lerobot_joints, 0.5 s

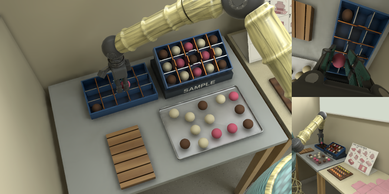R joints 126 9 31 84 -38 -54 -23, 842 -57 995, 0 0 -100, 87 -49 0, 38. Torso joints 662. Base. Camera 180 387 2100, 41 -35 -84, -72 -69 -6
{"j1.pos": 125.8, "j2.pos": 9.0, "j3.pos": 31.0, "j4.pos": 84.5, "j5.pos": -37.9, "j6.pos": -54.1, "j7.pos": -23.2, "grip.pos": 34, "t1.pos": 662.1, "forward.pos": 0.0, "left.pos": 0.0, "turn_left.pos": 0.0}

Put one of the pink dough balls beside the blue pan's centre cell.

{"j1.pos": 116.4, "j2.pos": 2.9, "j3.pos": 33.3, "j4.pos": 65.6, "j5.pos": -35.8, "j6.pos": -60.7, "j7.pos": -28.7, "grip.pos": 33, "t1.pos": 661.8, "forward.pos": 0.1, "left.pos": 0.0, "turn_left.pos": 0.0}
